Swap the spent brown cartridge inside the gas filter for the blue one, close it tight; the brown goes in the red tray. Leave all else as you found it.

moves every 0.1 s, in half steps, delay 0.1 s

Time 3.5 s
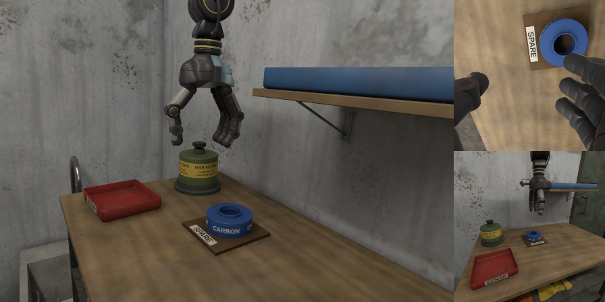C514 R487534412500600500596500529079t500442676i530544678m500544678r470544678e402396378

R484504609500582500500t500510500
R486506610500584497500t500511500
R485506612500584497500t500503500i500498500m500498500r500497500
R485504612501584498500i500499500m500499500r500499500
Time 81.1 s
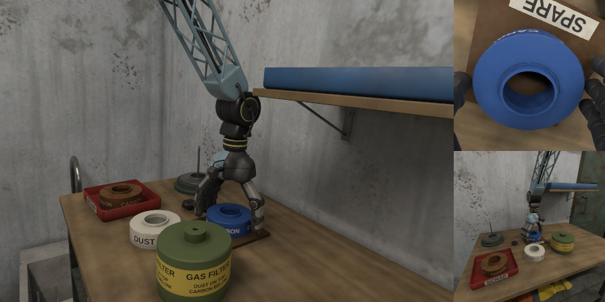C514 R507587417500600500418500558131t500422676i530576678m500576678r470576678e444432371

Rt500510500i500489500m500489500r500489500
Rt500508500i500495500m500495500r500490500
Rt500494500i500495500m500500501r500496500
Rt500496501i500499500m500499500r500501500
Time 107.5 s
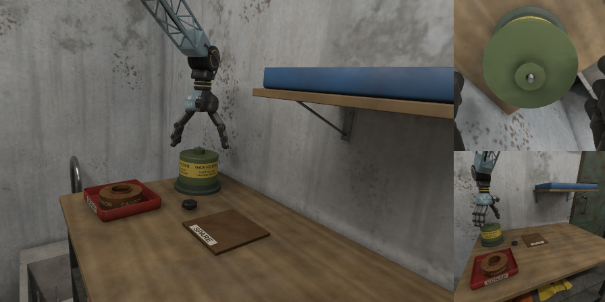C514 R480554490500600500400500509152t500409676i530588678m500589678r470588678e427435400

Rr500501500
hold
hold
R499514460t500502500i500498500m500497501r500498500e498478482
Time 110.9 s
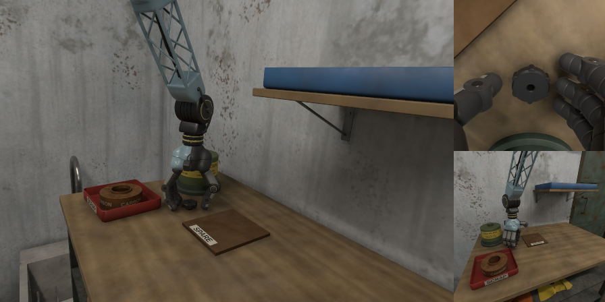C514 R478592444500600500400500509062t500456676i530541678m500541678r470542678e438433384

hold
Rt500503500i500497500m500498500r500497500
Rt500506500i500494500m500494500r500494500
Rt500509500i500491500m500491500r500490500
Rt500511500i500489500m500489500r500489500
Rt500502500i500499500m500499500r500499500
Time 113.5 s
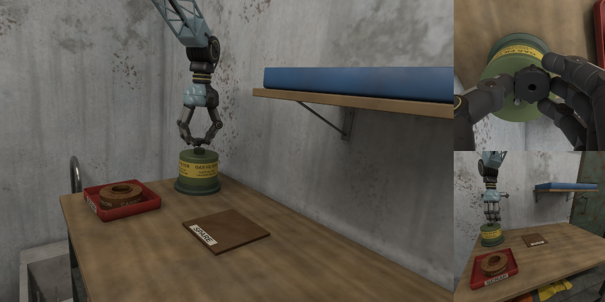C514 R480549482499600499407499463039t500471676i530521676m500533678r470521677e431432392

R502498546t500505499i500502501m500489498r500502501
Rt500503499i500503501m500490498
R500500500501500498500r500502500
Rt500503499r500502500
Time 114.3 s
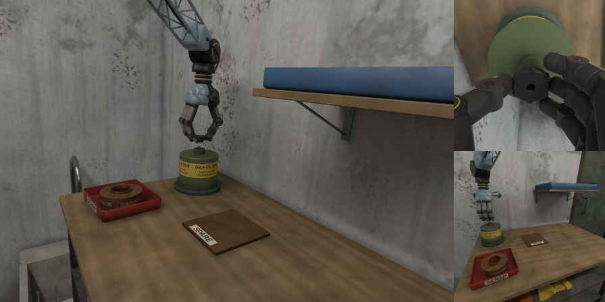C514 R480550490500600500409500458040t500469676i530524677m500532679r470524677e431437396

R501524498
R500514500t500507498m500490498
R500508500500502500500
R501508498500532500500
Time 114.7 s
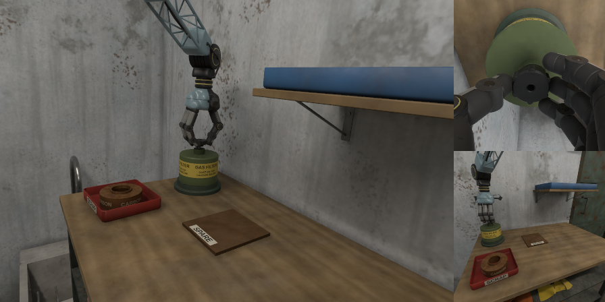C514 R481553490500600500409500458039t500469676i530523677m500532678r470523677e432438396

R500506497500568500500m500491498
R498506496500594500500t500506499
R498504496498602499500m500489498
R498504496498604499500
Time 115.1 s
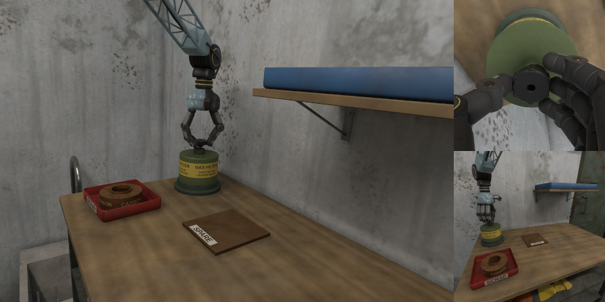C514 R481554490500600500400500494039t500470676i530523677m500532678r470523677e429436398

R497504498498602499500
R495504497500602500500
R495506497500602500500i500501500m500491498r500501500
R497504498498602499500
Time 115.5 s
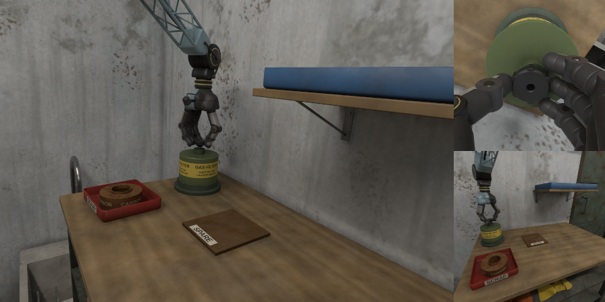C514 R480554489500600500420500560039t500469676i530523677m500532678r470523677e424434402

R496504499498602499500t500506499
R497504500498602499500m500490498e465498529
R496504499500602500500
R498500499500602500500m500490498
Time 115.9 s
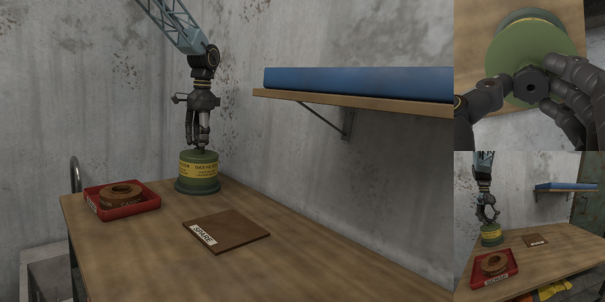C514 R479554489500600500486500599039t500471676i530524677m500533679r470524677e416433408

R497498500500602500500
R497500500498600499500t500503499m500491498
R496500502498600499500t500502499i500501500r500501500
R498500503498600499500m500492498
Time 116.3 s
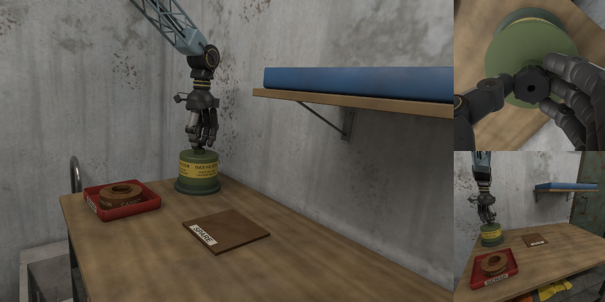C514 R479554489500600500553500585039t500471676i530524677m500533679r470524677e410433413

R499500502500602500500
R499498502500600500500t500504499m500490498
R498498503500600497500t500507499i500499500m500489498r500499500
R499498504498600499500t500507498i500498499m500489497r500498499
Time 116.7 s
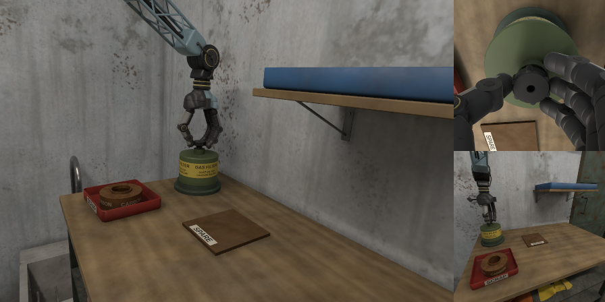C514 R479555490500600500592500538039t500470676i530524677m500532679r470525677e407434416

R499498504498602499500i500498500r500498500e468514528
R502500504500602500500m500490497
R502500504501600498500t500505498
R502498504500598497500t500505499m500491498
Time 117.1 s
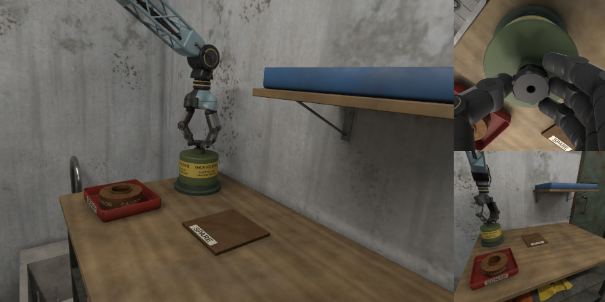C514 R479555490500600500592500462038t500470676i530523677m500532679r470523677e400437422

R504498505498598499500t500504499i500501500r500501500
R504498505498598499500
R505500503501596498500t500503499m500491498
R505498503501596498500i500501500r500501500
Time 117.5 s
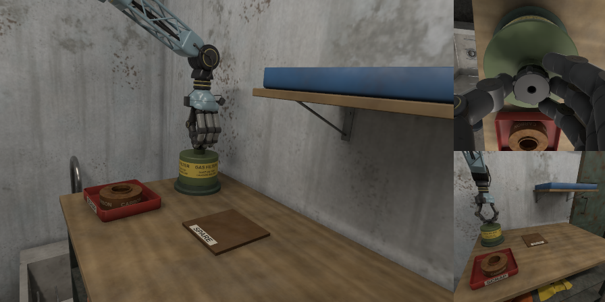C514 R479555491500600499555500416039t500471676i530523677m500532679r470524677e396439425

R506498502500596500500
R506500502498594499500e478524521
R504500501498570499500t500504499m500489497
Ri500499500m500488497r500499500
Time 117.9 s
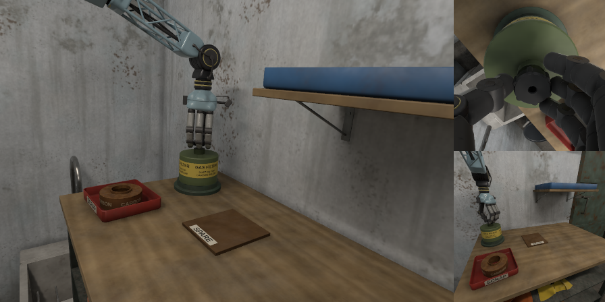C514 R480555491500600500492500400040t500471676i530524677m500533679r470524677e392443429

R503498500500508500500t500504499
Rm500488497
hold
R502500501t500502500m500493498
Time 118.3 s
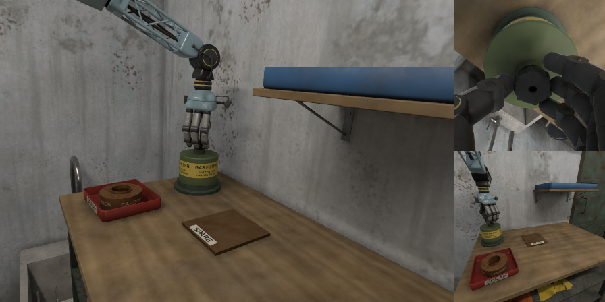C514 R480555491500600500476500403039t500471676i530523677m500534679r470524677e391444430

Rt500501500m500498500
R502502501t500499500i500501500m500501500r500501500
hold
Rt500498500i500502500r500502500
Rt500498500i500502500m500500499r500502500
R501500498500488500500t500496500i500505500m500503500r500505500
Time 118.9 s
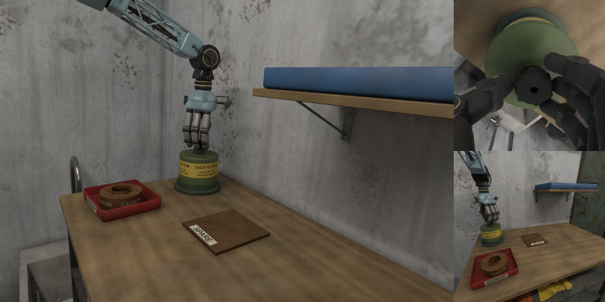C514 R480555491500600500477500403043t500470676i530524677m500536679r470525677e391444430

R500498497500456500500t500492500i500510500m500506499r500510500
R496498495502424501500t500490500i500513501m500509499r500513501
R496498495502406501500m500505499
R497498498502402501500m500501499
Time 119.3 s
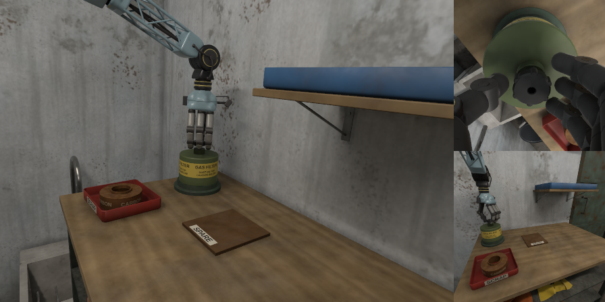C514 R480555490500600500520500402059t500461676i530536678m500543678r470537678e394441427

R498500499500404500500i500503500m500497500
R498498499500404500500m500497500
R500498497500404500500t500499500m500497500e519488484
R498500499502402501500
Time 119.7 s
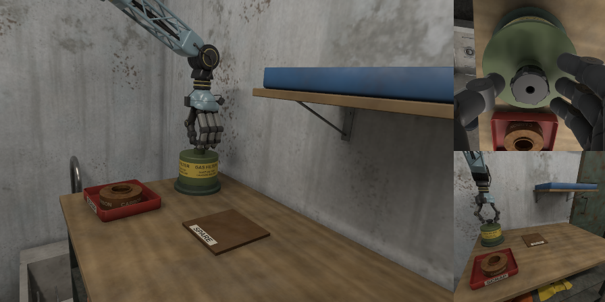C514 R479554490500600500577499436059t500459676i530539678m500541678r470539678e398437424

R498500499502400501500
R501498498502400501500
R501498498500400500500
R500500497499400502500
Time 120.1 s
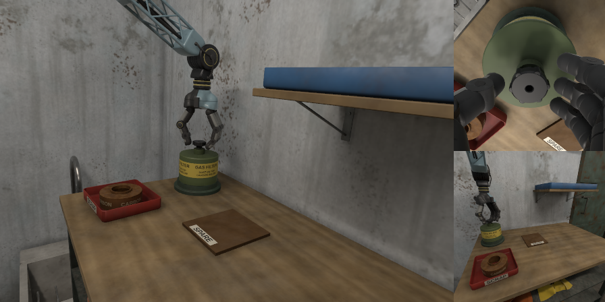C514 R479554490500600500600500500058t500459676i530539678m500540678r470539678e403435419

R500500497499400502500
R501498498502400501500
R501500498502400501500
R501500498502400501500
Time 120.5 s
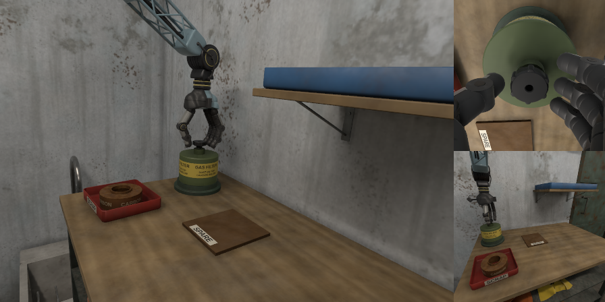C514 R479554490500600500577500564058t500459676i530539678m500540678r470539678e409433414

R501500498502400501500
R501498498500400500500e524498483
R501498498500400500500
R500500500500398500500
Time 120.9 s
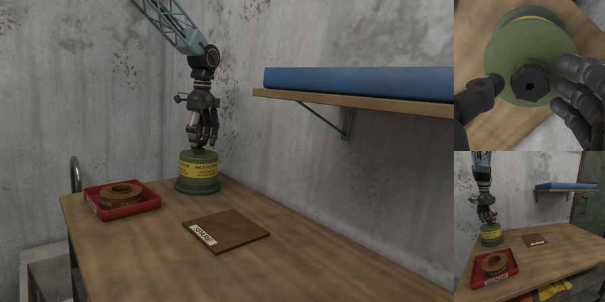C514 R480554490500600500526500597058t500459676i530539678m500540678r470539678e413433411

R503500500500400503500
R503500500500400503500
R502500501502400501500
R500500500500400500500
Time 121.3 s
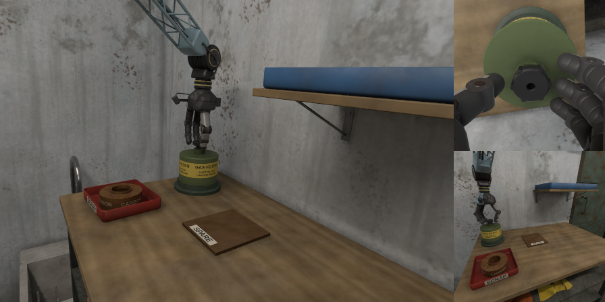C514 R480554490500600500458500591058t500459676i530539678m500540678r470539678e419434406

R500498500500400500500
R502500501502400501500
R502500501502400501500
R500500500502400501500
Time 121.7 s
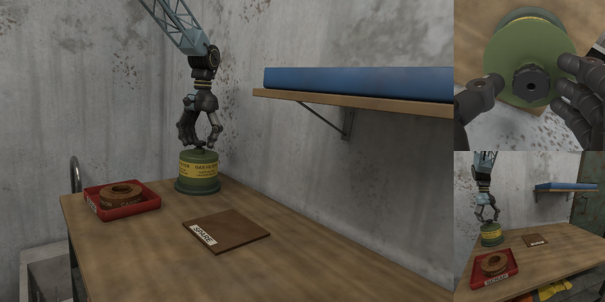C514 R480554490500600500409500542058t500459676i530539678m500540678r470539678e425435402

R499500502500398500500
R500500500500400500500
R500500500500408500500
R500498500502442501500
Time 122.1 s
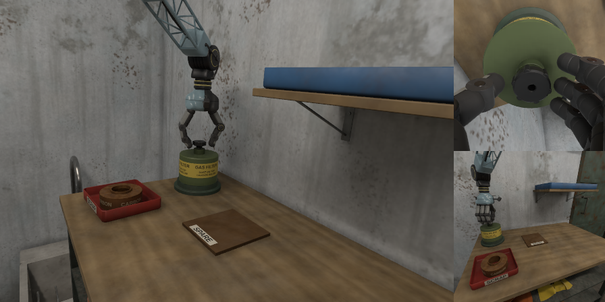C514 R480554490500600500403500474058t500459676i530539678m500540678r470539678e430437398

hold
R500500500500498500500
hold
hold
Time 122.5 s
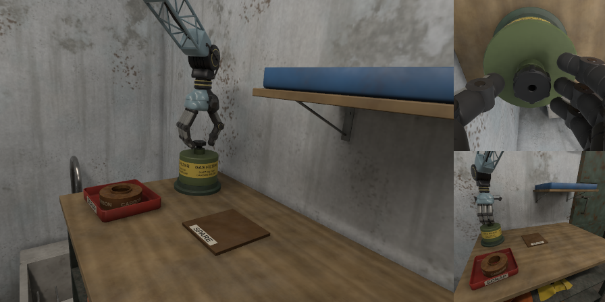C514 R480554490500600500410500457058t500459676i530539678m500540678r470539678e432438396

hold
Rt500502500i500498500m500498500r500498500
Rt500505500i500494500m500494500r500494500
Rt500509500i500491500m500491500r500491500
Rt500511500i500489500m500489500r500489500
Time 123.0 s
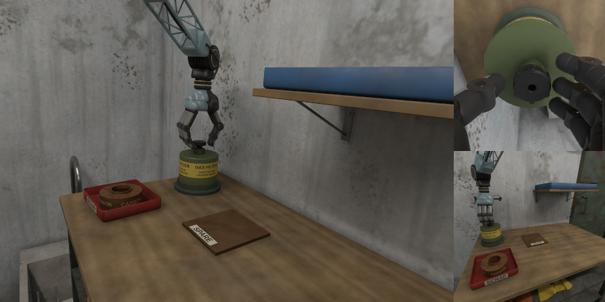C514 R480554490500600500409500458053t500461676i530536678m500537678r470536678e432438396

Rt500505500i500495500m500495500r500495500
Rt500505500i500495500m500501500r500496500
Rt500502499i500499499m500497499
Rt500510497i500495498m500493498r500495498
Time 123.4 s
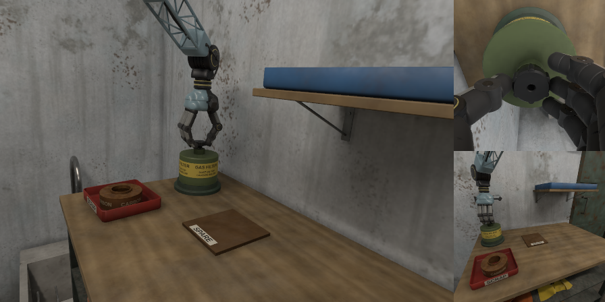C514 R480554490500600500409500458042t500469676i530528678m500534678r470528678e432438396

Rt500516494i500492497m500488497r500492497
Rt500518494i500492498m500487497r500491497
R500500500500508500500t500514496i500495499r500494499
R498498499500540500500t500510498i500499501m500488498r500499501
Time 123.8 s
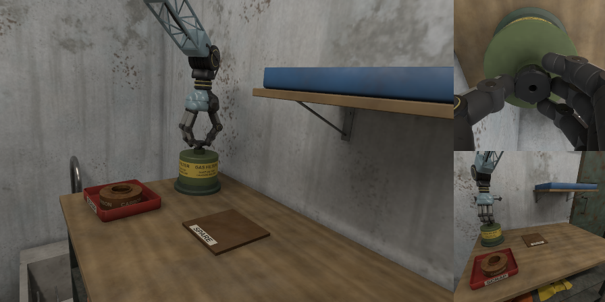C514 R480554490500600500409500459038t500472674i530520675m500534678r470519675e432438396

R500498497500576500500i500500501r500500501
R500498497500596500500t500511497i500499500m500486497
R500500497498600499500t500510497i500499500m500488498e465484525
R498500499498602499500t500508498i500501500m500489498r500501500
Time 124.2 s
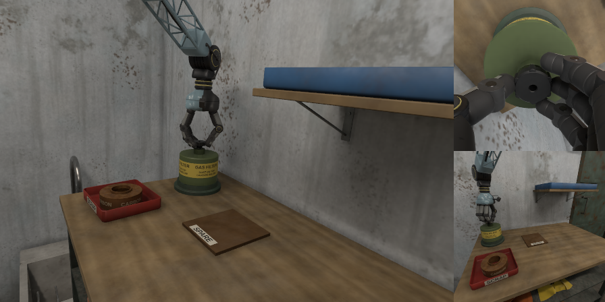C514 R480554490499600500401499516038t500472675i530520676m500534678r470520676e428436400

R497500498498602499500t500505499i500502501m500490499
R497500498498602499500t500504499i500503501m500491499r500503501
R497500498498602499500t500503499i500503501
R497500500500602497500t500502500i500503501m500492499r500503501
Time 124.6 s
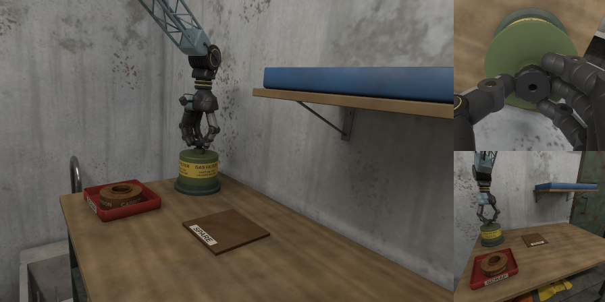C514 R480554489500600500436500577039t500471676i530522677m500533679r470522677e421434404

R498500499500602497500
R498500499498602499500m500493498
R497502500500602500500t500504499
R498502499500602500500m500494498
